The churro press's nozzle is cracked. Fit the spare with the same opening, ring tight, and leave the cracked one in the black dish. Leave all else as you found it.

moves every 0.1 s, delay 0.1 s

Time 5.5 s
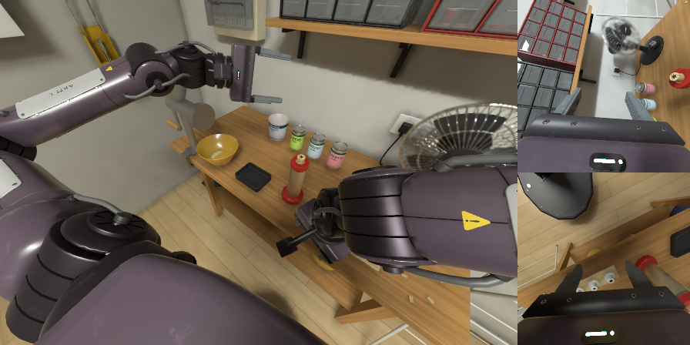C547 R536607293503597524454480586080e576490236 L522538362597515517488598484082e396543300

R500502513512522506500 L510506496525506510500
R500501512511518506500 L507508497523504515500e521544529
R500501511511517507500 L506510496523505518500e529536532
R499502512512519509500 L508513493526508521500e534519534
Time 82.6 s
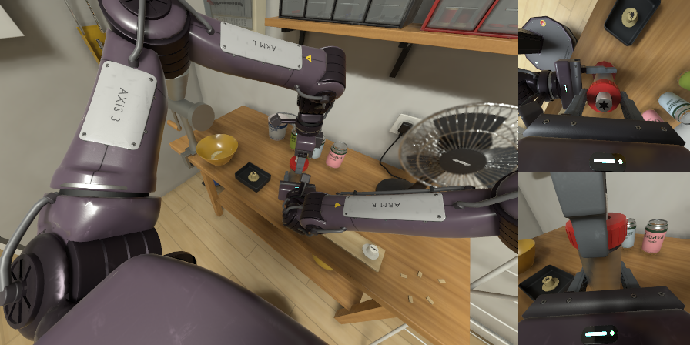C547 R538617356515526596599500485051e583540269 L537599349500600500531500595059e468509322

L500500499501552500500
L500499499501541500500
L500499499501529500500
L500499499500523500500
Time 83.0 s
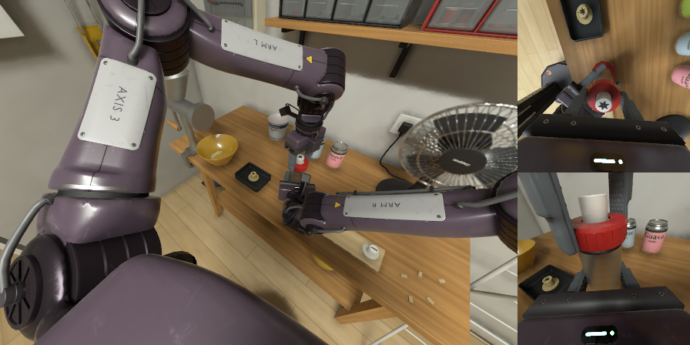C547 R538617357515526595599500485051e583540269 L537599349500600500585500553059e469508321

L500499499500521500500
L500499499501513500500
L500499498501506500500
L500499498500503500500
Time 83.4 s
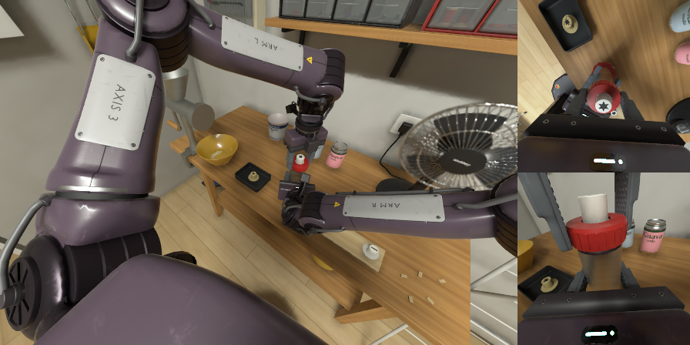C547 R539617357517526595599500483051e584542269 L537599350500600500594500533059e470506319

hold
R499499499500498500534 L500499497500502500526
hold
hold
hold
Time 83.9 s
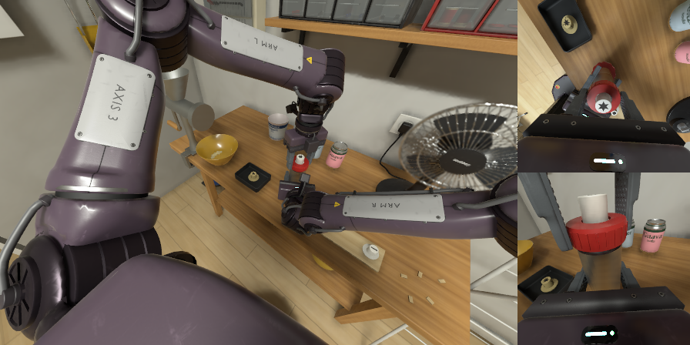C547 R539617357517526595599500483051e584542269 L537599350500600500595500532059e469506319

hold
hold
hold
hold
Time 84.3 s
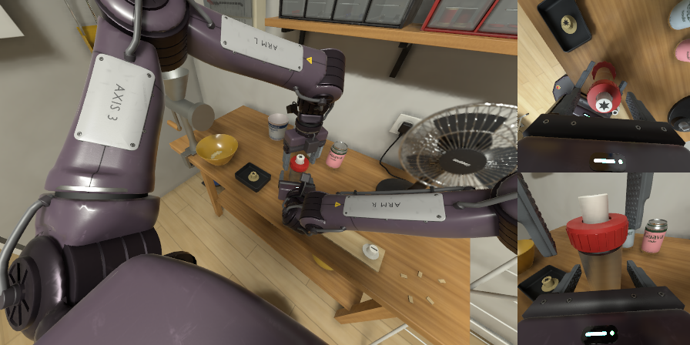C547 R538617357515526595599500484085e584541269 L537599349500600500595500531085e469506319

R500499498 L500499499
R500498493 L500494499
R499497487 L500486498
R498495478 L499475496
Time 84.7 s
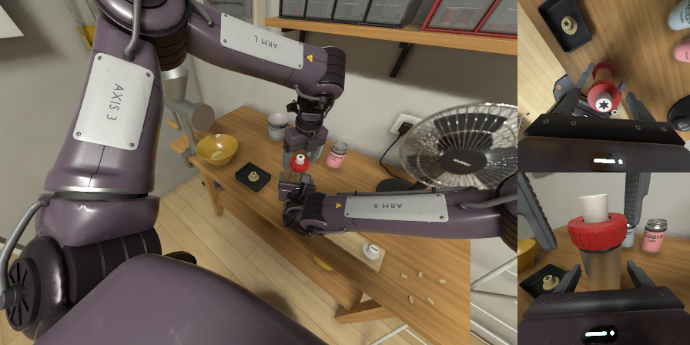C547 R538617355515526595599500485085e584540268 L537597349500600500595500531085e469506319

R497493469 L498466494500499500500
R497491462 L494467488500495500500
R499491458 L491473483500491500500
R502491457 L487481478500487500500
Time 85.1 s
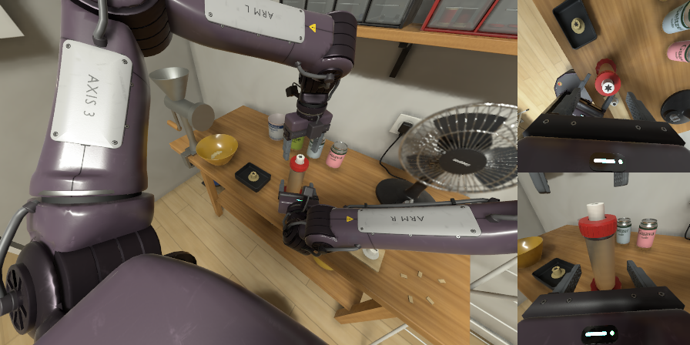C547 R537614341515526595599500485085e590541266 L535584346500600500593500536085e466501315

R504492458 L485488475500485500500
R505493461 L485491476500485500500
R505494466 L486492478500487501500
R504495476 L490495483500491501500
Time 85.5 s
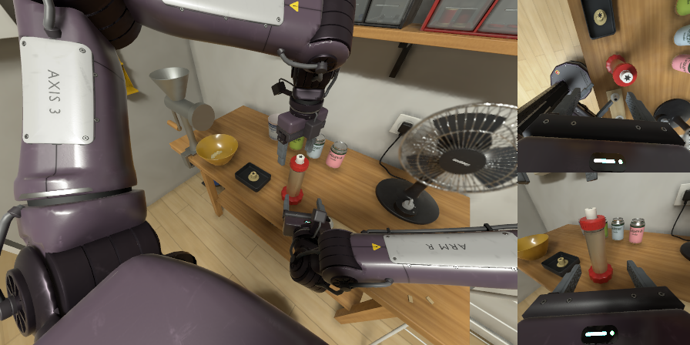C547 R539611323515526595599500485085e600544260 L529579337500600501583499555085e457499314

R503497486 L494497489500494500500
R501499493 L498498494
hold
hold
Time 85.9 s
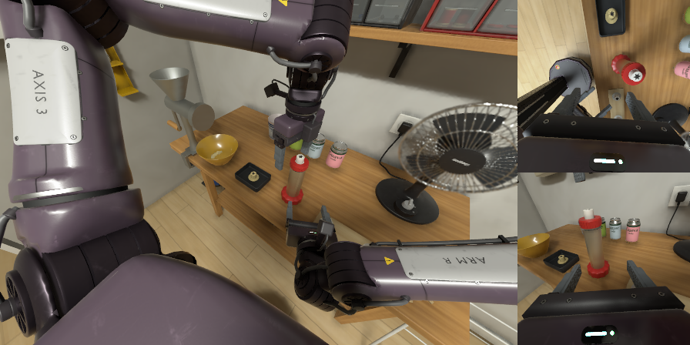C547 R540610318515526595599500485085e603545257 L526578333500600501579500561085e453498313

hold
R500499499
hold
hold
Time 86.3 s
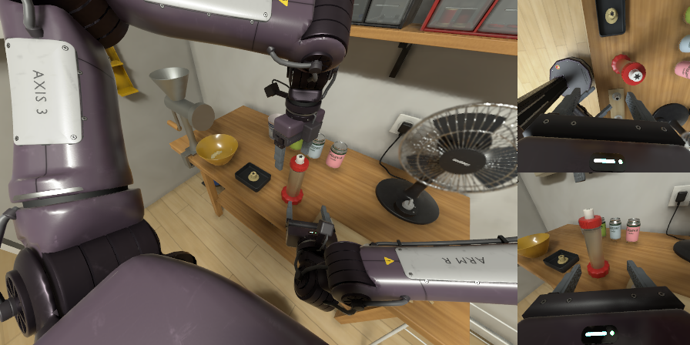C547 R540610318515526595599500485085e603546257 L526578333500600501579500561085e453498313

hold
hold
hold
hold
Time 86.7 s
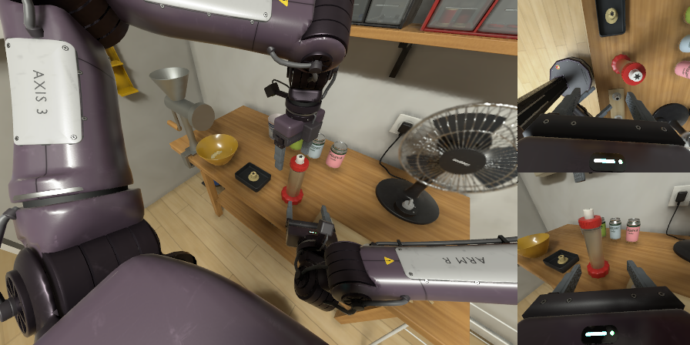C547 R540610318515526595599500485085e603545257 L526578333500600501579500561085e453498313

done
